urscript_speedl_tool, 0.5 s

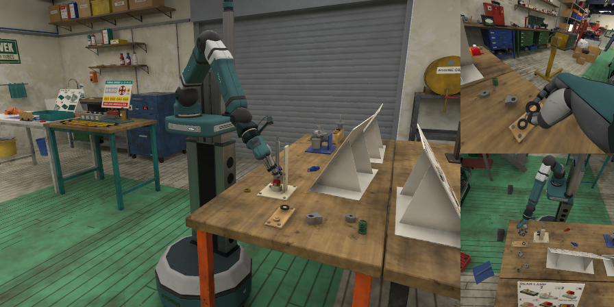R 148 327 962, 53 85 -5, -9 -1 -100, 15, tips 15 26 124, 15 66 125, 6 45 62. Base. Camera 471, -1 26 97, 100 2 0

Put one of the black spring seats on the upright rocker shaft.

speedl(in_tool([0.070, -0.172, -0.118, 0.08, 0.00, -0.14]), a=5)
rq_move(254)
set_thumb([0.000, 0.000, 0.000])
set_index([0.000, 0.000, 0.000])
set_middle([0.000, 0.000, 0.000])
set_base([0.000, 0.000, 0.000])
